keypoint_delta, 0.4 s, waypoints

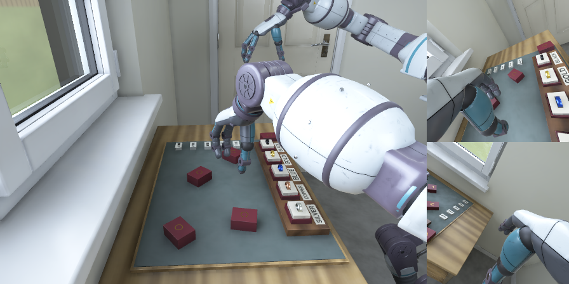R 200 187 1142, 0 100 0, -100 0 -5, 119, tips 21 -14 152, 30 130 154, 6 130 155. L 43 349 619, -5 100 -1, 50 2 -87, 66, tips 21 -16 153, 33 -101 155, 9 -104 155. Base. Camera 452, -1 44 90, 100 1 0

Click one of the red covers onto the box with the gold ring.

R500500500500500500500500500t500500500i500500500 L423520527524500520498502485t500498500i500505500m500506500 B500500500
